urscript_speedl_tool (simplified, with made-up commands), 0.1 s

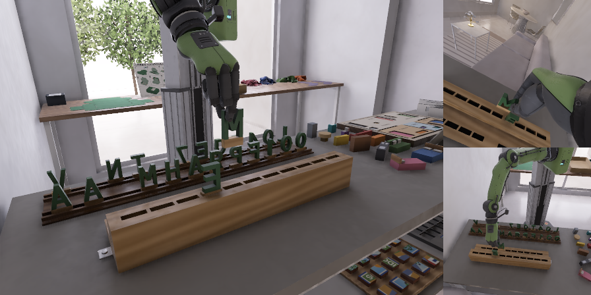R 3 96 473, 10 99 9, 48 3 -88, 2, tips 15 34 124, 16 58 126, 6 44 72, -10 41 63. Base. Camera 321, -1 32 95, 100 3 0

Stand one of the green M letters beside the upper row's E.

speedl(in_tool([-0.016, 0.001, 0.119, 0.01, -0.03, 0.02]), a=5)
rq_move(255)
set_thumb([0.000, 0.000, 0.000])
set_index([0.000, 0.000, 0.000])
set_middle([0.000, 0.000, 0.000])
set_ring([0.000, 0.000, 0.000])
set_base([0.000, 0.000, 0.00])
